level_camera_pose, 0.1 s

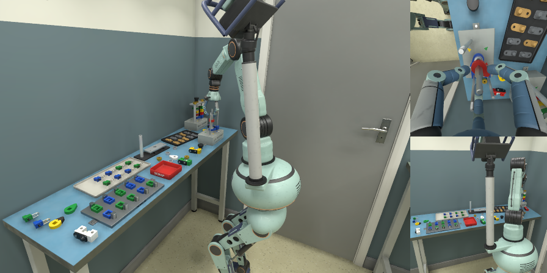R 56 414 1473, -4 100 -3, -48 1 88, 38, tips 0 -27 146, 24 13 147, -23 13 146. Base. Camera 597, 1 36 93, 100 -3 0
R514603618496600497452501588038t500500500i500500500m500500500 B500500500

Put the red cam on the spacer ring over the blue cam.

R514603618496600497452500588041t500498500i501501500m499501500
